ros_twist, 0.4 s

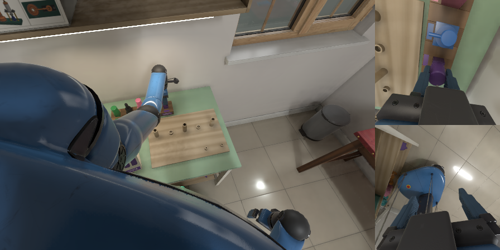R 230 -236 131, 0 0 -100, -8 -100 0, 94. L 576 483 103, -1 -1 -100, 73 68 -1, 35. Base. Head 30 59. Camera 88 33 891, 44 26 -86, 50 -87 0

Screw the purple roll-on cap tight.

right_twist: {linear: {x: 0.000, y: 0.000, z: 0.000}, angular: {x: 0.00, y: 0.00, z: 0.00}}
right_gripper: {position: 0.094}
left_twist: {linear: {x: 0.000, y: 0.000, z: 0.000}, angular: {x: -0.02, y: -0.01, z: -1.96}}
left_gripper: {position: 0.029}
cmd_vel: {linear: {x: 0.000, y: 0.000}, angular: {z: 0.000}}
head: {pan: 0.00, tilt: 0.00}
